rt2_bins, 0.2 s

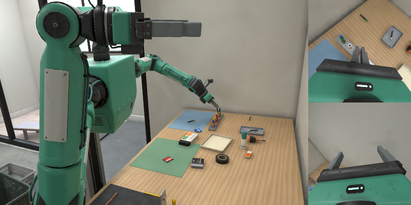R 483 -532 635, 96 27 -7, 27 -96 -5, 110. L 544 549 120, 63 27 -73, 38 -92 -1, 7. Base. Camera 532 -966 641, -24 92 -31, 97 24 -6

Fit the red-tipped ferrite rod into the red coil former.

0 128 128 128 128 128 128 0 128 128 126 128 128 128 255 128 128 128
